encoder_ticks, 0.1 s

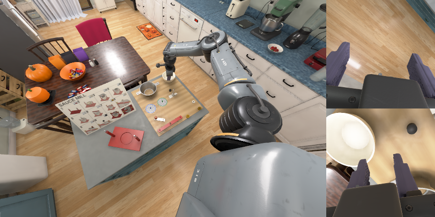R joints 87 68 -122 61 -52 7 -123, 452 -677 1028, 9 -14 -99, -52 84 -16, 40. L joints -17 127 24 123 -72 30 141, 386 370 1331, 0 0 -100, 0 -100 0, 94. Torso joints 709. Base. Head -63 63. Camera 189 -56 1742, 21 -40 -89, -89 -45 0
3037,2819,655,2744,1451,2131,649,40,1853,3492,2324,3444,1233,2394,3655,94,709,0,0,2048,1330,2766

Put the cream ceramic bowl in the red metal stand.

2980,2777,656,2662,1489,2168,672,40,1853,3492,2323,3444,1233,2394,3655,94,709,0,0,2048,1331,2765
